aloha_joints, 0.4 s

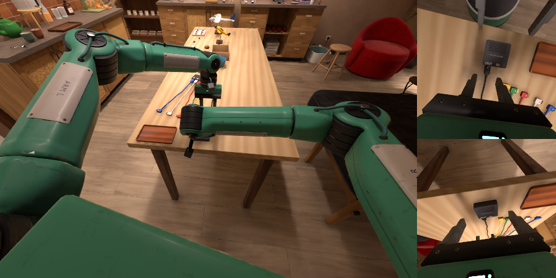R joints 88 -5 -98 91 -128 79 -91, 559 202 80, 55 14 -83, -24 97 0, 101. L joints 103 27 -119 69 118 -81 48, 690 210 89, -20 -5 -98, -24 97 0, 44. Torso joints 567. Camera 132 26 556, 64 21 -74, 31 -95 0
[1.793, 0.468, -2.076, 1.205, 2.067, -1.410, 0.838, 0.40, 1.530, -0.093, -1.717, 1.596, -2.226, 1.386, -1.592, 0.92, 0.567]

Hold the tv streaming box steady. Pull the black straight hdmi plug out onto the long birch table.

[1.784, 0.467, -2.074, 1.205, 2.063, -1.401, 0.842, 0.40, 1.526, -0.097, -1.729, 1.590, -2.248, 1.373, -1.590, 0.92, 0.567]
